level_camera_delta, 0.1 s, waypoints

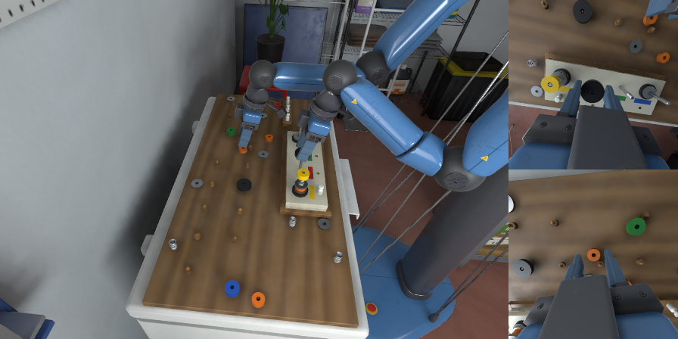R -21 585 763, -24 97 -1, -3 0 100, 41. L 145 521 630, -24 97 2, 9 0 100, 43. Base. Camera 654, 2 69 73, 100 -2 0

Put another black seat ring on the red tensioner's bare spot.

R500506500 L500514500500500500494 B500500500
